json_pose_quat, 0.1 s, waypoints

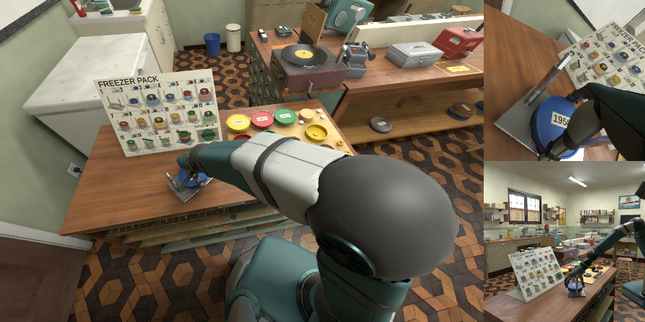R 185 530 860, 0 0 -100, 26 97 0, 96, tips 15 -13 123, 21 105 124, 4 104 125. Base. Head 30 56. Camera 1 207 1421, 49 28 -83, 49 -87 0
{"arm": {"position": [0.185, 0.530, 0.860], "rotation": [0.000, -0.130, -0.991, -0.002], "gripper": 0.096, "thumb": [0.015, -0.013, 0.123], "index": [0.021, 0.105, 0.124], "middle": [0.004, 0.104, 0.125]}, "base": [0.000, 0.000, 0.000], "head": [0.518, 0.976]}

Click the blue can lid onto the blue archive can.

{"arm": {"position": [0.185, 0.529, 0.859], "rotation": [0.000, -0.131, -0.991, -0.002], "gripper": 0.089, "thumb": [0.015, -0.014, 0.123], "index": [0.021, 0.104, 0.124], "middle": [0.004, 0.104, 0.126]}, "head": [0.507, 0.975]}
